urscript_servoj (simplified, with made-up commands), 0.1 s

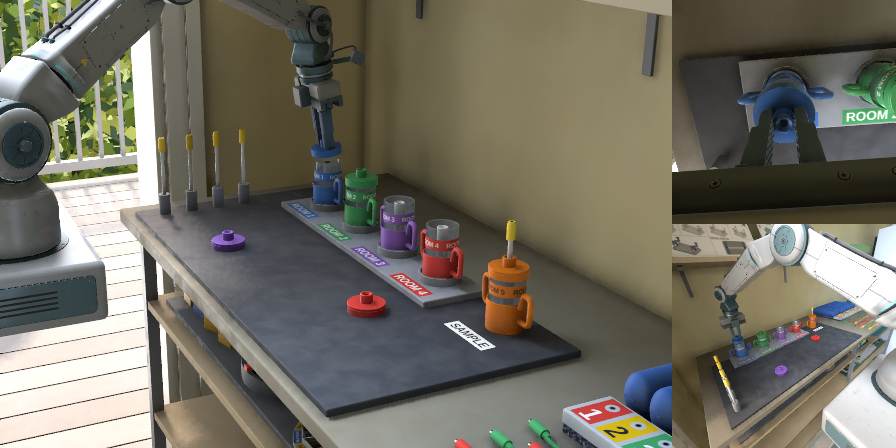R joints -24 51 0 65 -4 56 25, 688 265 160, 15 0 -99, 2 -100 0, 18. Torso joints 539. Base. Camera -119 -1502 656, 40 86 -33, 91 -42 0
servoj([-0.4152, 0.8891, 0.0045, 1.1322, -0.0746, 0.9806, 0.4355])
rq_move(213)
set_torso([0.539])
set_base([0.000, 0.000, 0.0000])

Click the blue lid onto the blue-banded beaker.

servoj([-0.4157, 0.9012, 0.0038, 1.1416, -0.0750, 0.9591, 0.4369])
rq_move(227)
set_base([0.000, 0.000, 0.0001])
